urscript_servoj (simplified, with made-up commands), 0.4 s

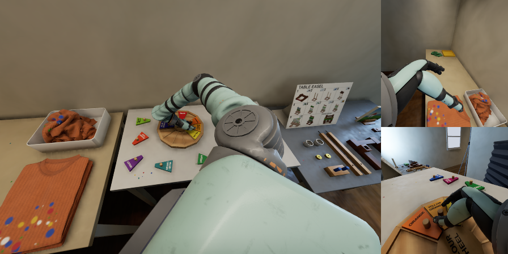R joints 60 57 -99 73 137 -130 -70, 314 -470 46, -20 -73 -66, -96 27 -1, 19, tips 13 18 105, 13 61 106, 6 37 60. L joints 92 88 -44 124 -139 103 -83, 464 239 559, 59 -52 -61, -63 -77 5, 81, tips 13 10 103, 18 -89 104, 3 -89 105. Torso joints 329. Base. Head -54 50. Camera 62 -63 633, 34 -52 -78, -81 -58 4
right: servoj([1.0542, 0.9951, -1.7267, 1.2828, 2.3958, -2.2633, -1.2134])
right: rq_move(196)
right: set_thumb([0.013, 0.018, 0.105])
right: set_index([0.013, 0.061, 0.106])
right: set_middle([0.006, 0.037, 0.060])
left: servoj([1.5996, 1.5355, -0.7664, 2.1578, -2.4231, 1.7948, -1.4429])
left: rq_move(0)
left: set_thumb([0.013, 0.010, 0.103])
left: set_index([0.018, -0.089, 0.104])
left: set_middle([0.003, -0.089, 0.105])
set_torso([0.329])
set_base([0.000, 0.000, 0.0000])
set_head([-0.9466, 0.8721])

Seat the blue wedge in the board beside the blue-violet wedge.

right: servoj([1.0743, 1.1598, -1.7548, 1.6150, 2.2898, -2.2569, -1.1538])
right: rq_move(194)
right: set_thumb([0.013, 0.017, 0.105])
right: set_index([0.013, 0.062, 0.106])
right: set_middle([0.006, 0.036, 0.063])
left: servoj([1.6008, 1.5361, -0.7659, 2.1595, -2.4229, 1.7965, -1.4424])
set_base([0.000, 0.000, 0.0004])
set_head([-0.9442, 0.8715])
